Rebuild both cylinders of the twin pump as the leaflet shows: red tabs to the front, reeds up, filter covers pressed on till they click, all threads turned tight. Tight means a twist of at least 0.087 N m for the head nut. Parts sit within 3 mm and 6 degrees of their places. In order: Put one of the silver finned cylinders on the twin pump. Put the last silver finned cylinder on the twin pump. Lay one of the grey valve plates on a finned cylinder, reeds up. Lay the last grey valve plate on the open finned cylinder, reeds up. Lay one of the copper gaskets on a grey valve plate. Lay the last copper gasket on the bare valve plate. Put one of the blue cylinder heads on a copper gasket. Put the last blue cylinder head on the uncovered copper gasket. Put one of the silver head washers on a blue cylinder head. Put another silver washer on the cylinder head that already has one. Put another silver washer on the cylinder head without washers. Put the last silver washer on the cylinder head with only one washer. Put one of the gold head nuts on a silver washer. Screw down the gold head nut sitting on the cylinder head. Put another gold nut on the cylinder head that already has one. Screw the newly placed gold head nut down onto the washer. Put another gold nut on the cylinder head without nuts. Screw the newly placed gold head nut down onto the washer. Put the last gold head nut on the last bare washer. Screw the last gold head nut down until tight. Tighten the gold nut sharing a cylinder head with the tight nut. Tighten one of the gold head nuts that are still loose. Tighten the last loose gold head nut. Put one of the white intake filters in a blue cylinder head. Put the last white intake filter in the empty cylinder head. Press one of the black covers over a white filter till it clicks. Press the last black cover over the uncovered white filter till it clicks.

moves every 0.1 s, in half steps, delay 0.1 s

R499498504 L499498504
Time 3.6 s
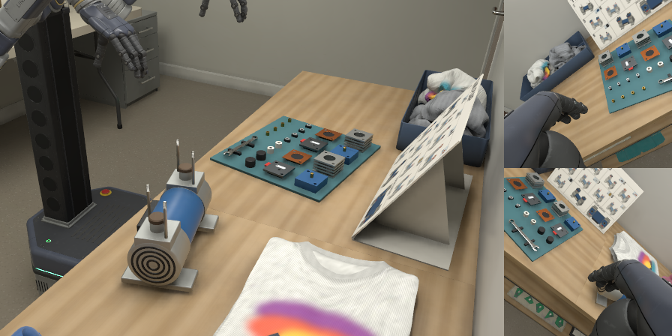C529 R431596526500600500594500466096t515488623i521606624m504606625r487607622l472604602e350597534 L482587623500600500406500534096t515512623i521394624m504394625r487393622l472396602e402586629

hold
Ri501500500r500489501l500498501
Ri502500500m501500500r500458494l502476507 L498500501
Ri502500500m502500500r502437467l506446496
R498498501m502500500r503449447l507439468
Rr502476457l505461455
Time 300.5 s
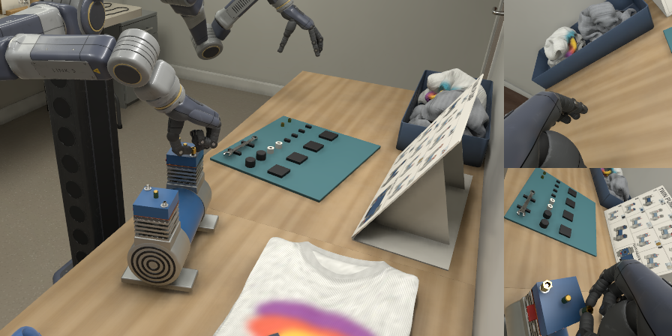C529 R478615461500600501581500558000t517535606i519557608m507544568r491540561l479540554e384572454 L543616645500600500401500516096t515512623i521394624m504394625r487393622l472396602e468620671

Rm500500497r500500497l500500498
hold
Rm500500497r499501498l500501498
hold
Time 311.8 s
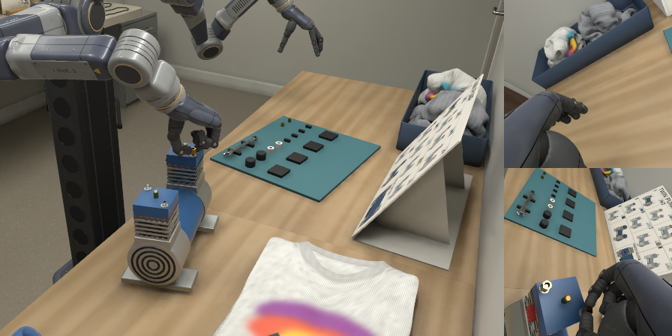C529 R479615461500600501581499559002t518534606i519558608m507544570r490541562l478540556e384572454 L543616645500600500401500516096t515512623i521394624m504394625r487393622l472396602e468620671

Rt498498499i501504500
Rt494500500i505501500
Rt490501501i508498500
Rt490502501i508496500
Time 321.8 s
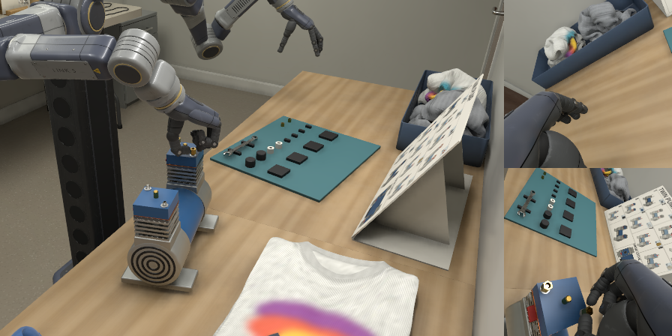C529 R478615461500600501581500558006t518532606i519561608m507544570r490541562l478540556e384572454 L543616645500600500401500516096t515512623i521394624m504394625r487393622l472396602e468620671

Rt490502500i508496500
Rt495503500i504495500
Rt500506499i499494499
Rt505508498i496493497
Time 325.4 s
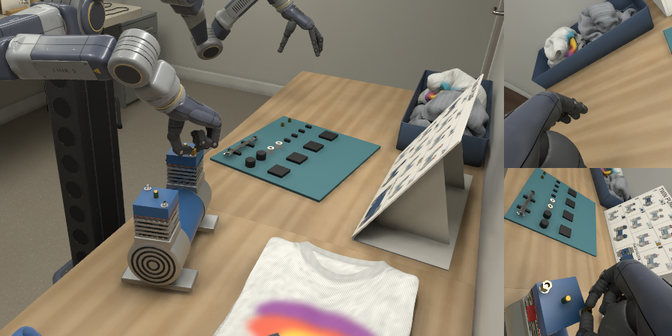C529 R479615461500600501581499558000t518535606i519556608m507544570r490541562l478540556e384572454 L543616645500600500401500516096t515512623i521394624m504394625r487393622l472396602e468620671

Rt501497499i499505500
hold
Rt499499500i500502500
Ri501501500
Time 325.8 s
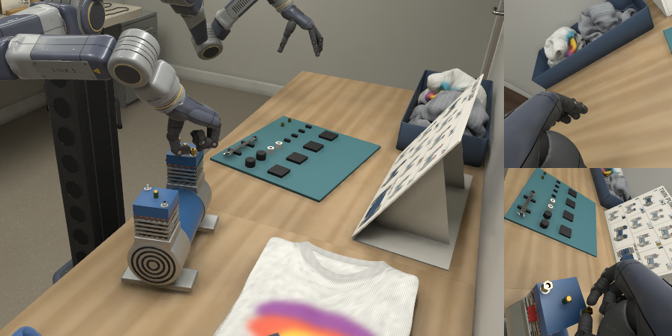C529 R479615461500600501581500558006t518533606i519562608m507544570r490541562l478540556e384572454 L543616645500600500401500516096t515512623i521394624m504394625r487393622l472396602e468620671

Rt500499500i500500501
Ri499500500m500500501
Rt499498501i499501500m500499504r500500502l500499502
Rt499499501m500500502r500499503l501498503
Rt499504501i500495500m500500503r500499503l501499503
Ri501495500
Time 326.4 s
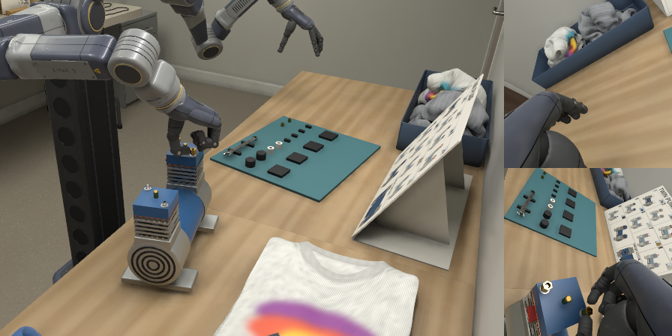C529 R479615461500600501581500558007t517531606i518563608m507544573r490540565l479539559e384572454 L543616645500600500401500516096t515512623i521394624m504394625r487393622l472396602e468620671

Rt500504500i501495500
Rt500498500i500495500
Ri500495500
Rt500499499i500499499
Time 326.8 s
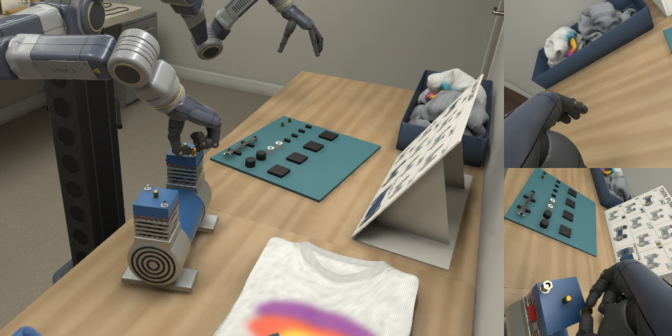C529 R479615461500600501581499558002t517533607i518557609m507544574r490540566l479539560e384572454 L543616645500600500401500516096t515512623i521394624m504394625r487393622l472396602e468620671

Rt501503498i501498497m500500498r500501498l500500498
Rt501505498i501497497m500500497r500500497
Rl501500497
Rt500504499i500496499m500500497r500500497
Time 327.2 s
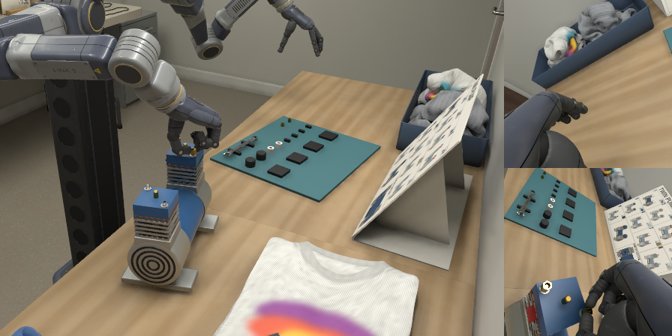C529 R479616461500600501581500558001t518534606i519556607m507544572r491540563l479539557e384572454 L543616645500600500401500516096t515512623i521394624m504394625r487393622l472396602e468620671

Ri501495498m500500497r500500497l501500497
Rm500500497
Rm500500497r500500497l500500498
Rt500504498m500500497l500500498
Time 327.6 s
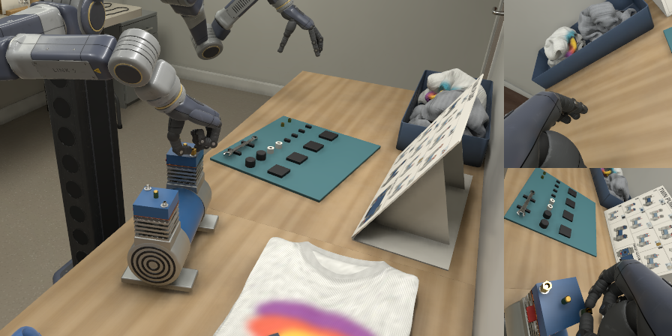C529 R479615461500600501581500558000t518535606i519556608m507544568r491540560l480539555e384572454 L543616645500600500401500516096t515512623i521394624m504394625r487393622l472396602e468620671

Rm500500497r499500497l500500498
hold
Rm500500497r499501498l500501499
hold
hold
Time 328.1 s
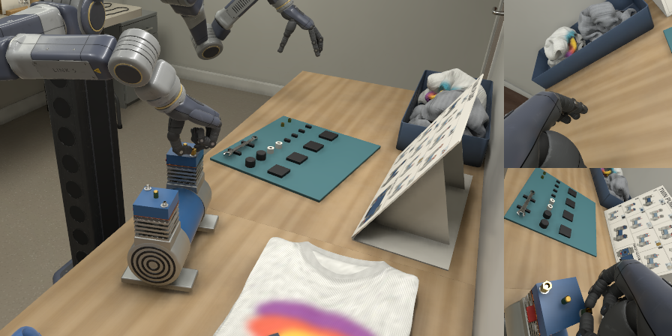C529 R479615461500600501581500558000t517535606i519556608m507544564r490540557l479540552e384572454 L543616645500600500401500516096t515512623i521394624m504394625r487393622l472396602e468620671

Rm500501499r500502499l500501499
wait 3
Ri501496498m500500501r500500501l500500501
Rt500500499i500503499m500500502r500499502
Rt500498500i501505500m500500503l500499502
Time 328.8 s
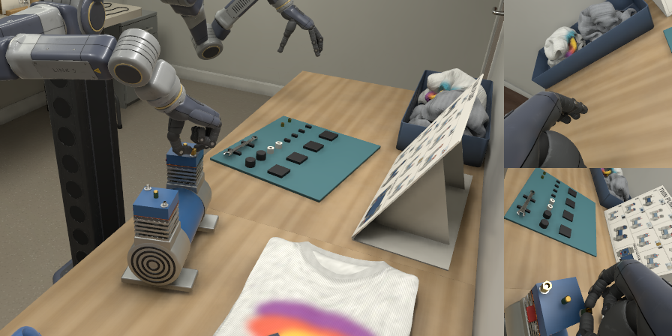C529 R479615461500600501581500558001t517535606i520556608m507545563r490542557l478541552e384572454 L543616645500600500401500516096t515512623i521394624m504394625r487393622l472396602e468620671

Rt498498500i502504500r500499502l501499502
Rt495499500i505501500m500500502r500500502
Rt493501500i507498500m500499502r500500502l501500502
Rt493502500i506497500r500500502
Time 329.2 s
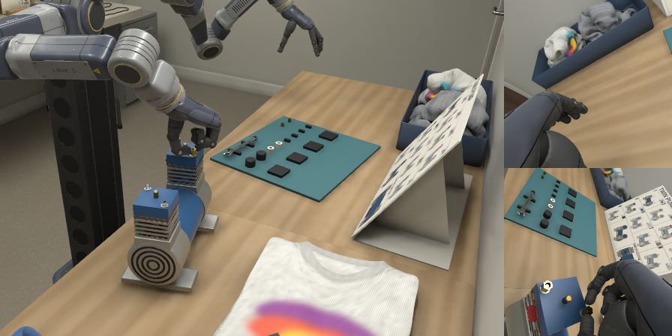C529 R478615461500600501581500558005t514533606i523560608m507545566r490541559l479540554e384572454 L543616645500600500401500516096t515512623i521394624m504394625r487393622l472396602e468620671

Rt496503500i502496500m500500502
Rt501505499i498494499r500500501l500500501
Rt505507499i496492498
Rt506506499i496493498r500500501
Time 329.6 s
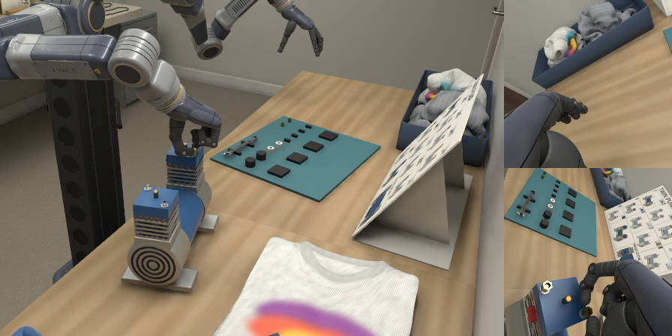C529 R479615461500600501581500558000t510537605i526554607m507545568r490541561l479540555e384572454 L543616645500600500401500516096t515512623i521394624m504394625r487393622l472396602e468620671

hold
Ri496495497m500500501
Rt505505497l500500501
Rt506505497i496495497
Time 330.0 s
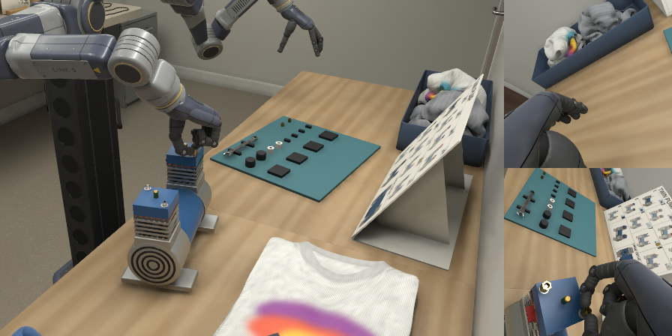C529 R479615461500600501581499558000t512536607i524554609m507545569r490541562l478540556e384572454 L543616645500600500401500516096t515512623i521394624m504394625r487393622l472396602e468620671

Rt507505496i497495496
Ri497495496
Rt505506497
hold
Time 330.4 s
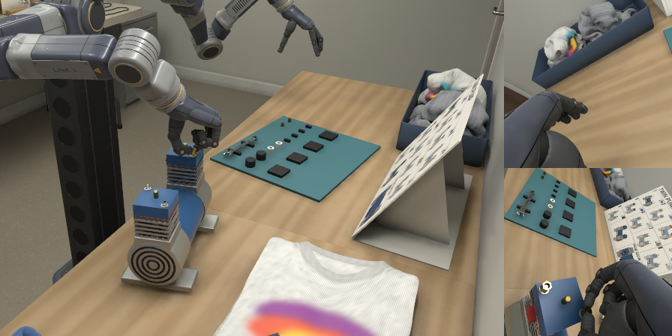C529 R479615461500600501581500558000t517535606i520556608m507545569r490541562l478540557e384572454 L543616645500600500401500516096t515512623i521394624m504394625r487393622l472396602e468620671

Rt502500500i499500500
Rt502499500i499503500
Rt502498499i499505499r500500501
Rt500498499i501504499
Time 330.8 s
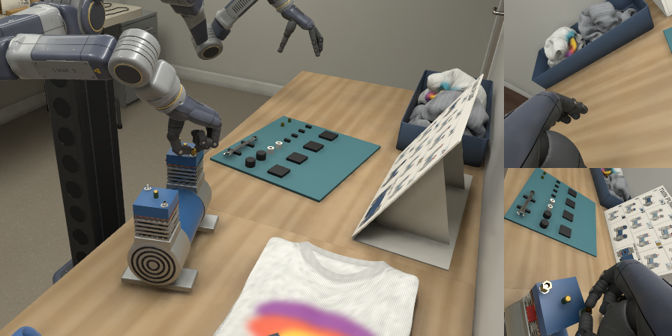C529 R478615461500600501581500558002t519534606i518558608m507545569r490541562l478540557e384572454 L543616645500600500401500516096t515512623i521394624m504394625r487393622l472396602e468620671

Rt495499500i504502500
Rt491500500i507499500
Rt490502500i508497500
Rt494503500i505496500
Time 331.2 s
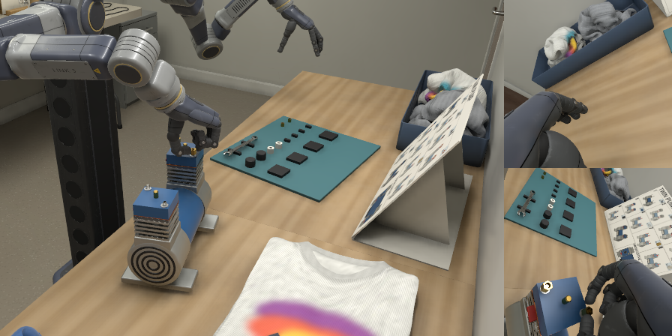C529 R479615461500600501581500558005t513533606i524560608m507545569r490541563l478540557e384572454 L543616645500600500401500516096t515512623i521394624m504394625r487393622l472396602e468620671

Rt499504500i500494499
Rt504507499i497492498
Rt505507498i495492497
Rt506505498i497495498
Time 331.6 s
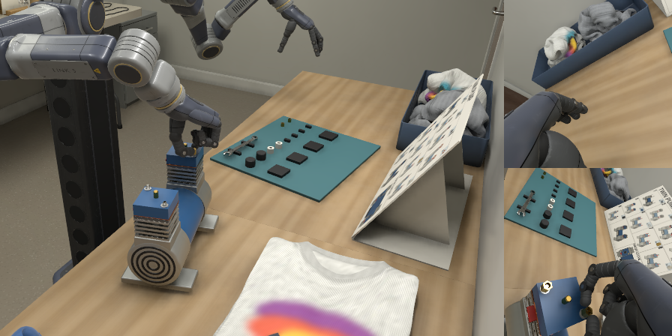C529 R479615461500600501581499558000t510537606i526554607m507545569r490541563l478540557e384572454 L543616645500600500401500516096t515512623i521394624m504394625r487393622l472396602e468620671

hold
Ri497495497
Rt505505497
Rt505505497i496495497
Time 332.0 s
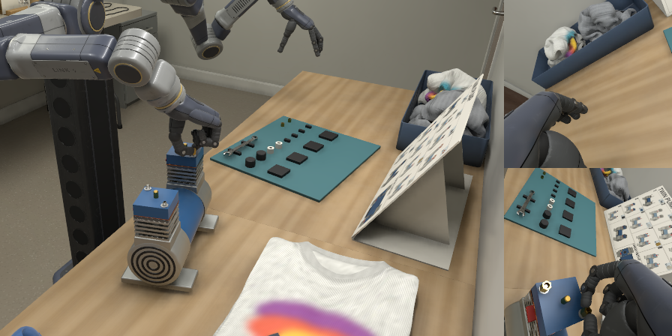C529 R479615461500600501581499558000t513536606i524555608m507545569r490541563l478540557e384572454 L543616645500600500401500516096t515512623i521394624m504394625r487393622l472396602e468620671

Rt506505497i497495497
hold
Rt505506497i499495497
hold
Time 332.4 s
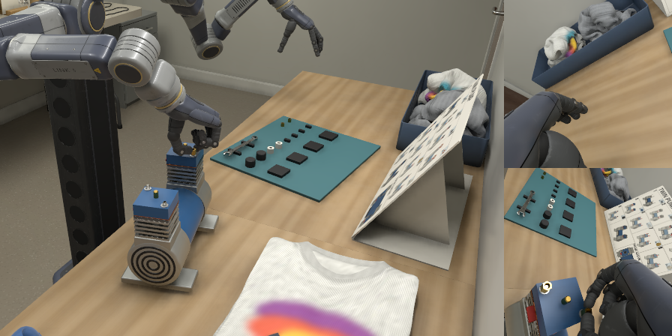C529 R479615461500600501581500558000t517535606i520555608m507545569r490541563l478540557e384572454 L543616645500600500401500516096t515512623i521394624m504394625r487393622l472396602e468620671

Rt502499500i499502500
Rt502498499i499505499
Rt501497500
Rt497498500i502503500
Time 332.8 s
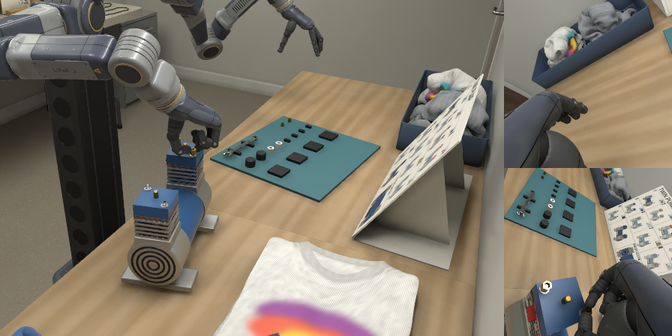C529 R478615461500600501581500559003t520534606i518559608m507545569r490541563l478540557e384572454 L543616645500600500401500516096t515512623i521394624m504394625r487393622l472396602e468620671

Rt492500500i506500500
Rt490502500i509497500
Rt492503500i507496500
Rt497503500i502495500
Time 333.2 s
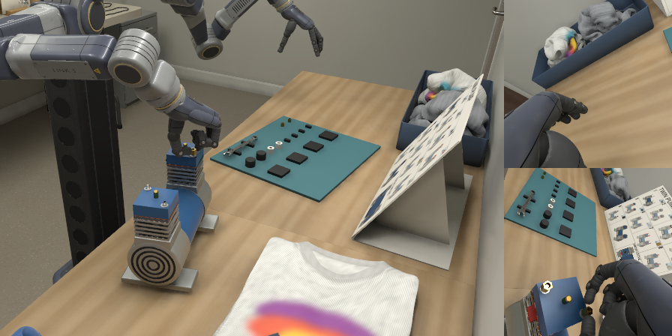C529 R479615461500600501581500558003t511534606i526559608m507545569r490541563l478540557e384572454 L543616645500600500401500516096t515512623i521394624m504394625r487393622l472396602e468620671

Rt502506499i497493499
Rt505507498i495492497
Rt505505499
Rt505505498
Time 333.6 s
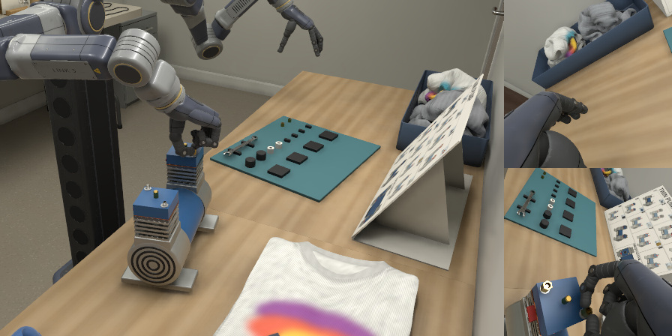C529 R478615461500600501581499558000t510537606i525554608m507545569r490541563l478540557e384572454 L543616645500600500401500516096t515512623i521394624m504394625r487393622l472396602e468620671

Rt506505498i497495497
hold
Rt506505497i497495497
Rt506505497i497495497
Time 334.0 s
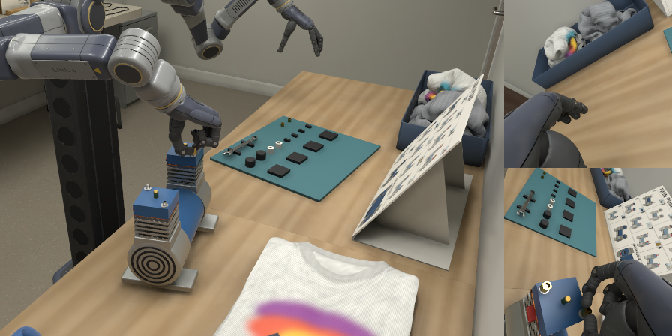C529 R479615461500600501581500558000t514536607i523555609m507545569r490541563l478540557e384572454 L543616645500600500401500516096t515512623i521394624m504394625r487393622l472396602e468620671

Ri497495496
Rt505506497
Ri499494497
Rt502499499i499500499
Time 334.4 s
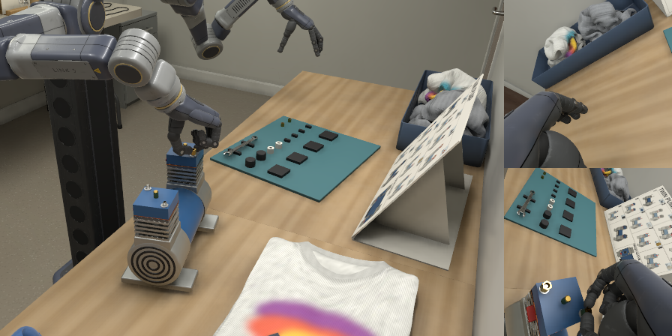C529 R479615461500600501581500558000t518535606i519556608m507545569r490541563l478540557e384572454 L543616645500600500401500516096t515512623i521394624m504394625r487393622l472396602e468620671

Rt502498499i499503499
Rt502497499i499505499
Rt499498500i501504500
Rt495500500i505501500
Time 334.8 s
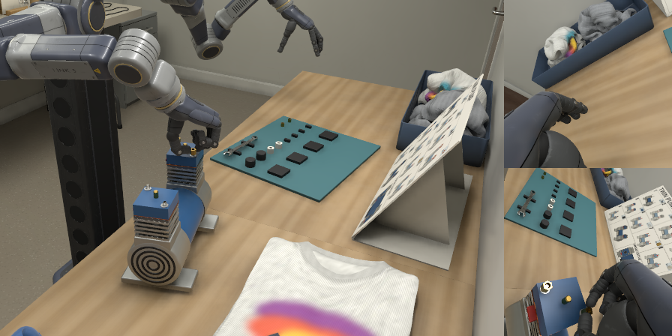C529 R478615461500600501581500559005t520533605i518559607m507545569r490541563l478540557e384572454 L543616645500600500401500516096t515512623i521394624m504394625r487393622l472396602e468620671

Rt491501500i508498500
Rt490502500i508496500
Rt494503500i504496500
Rt500505500i499494499
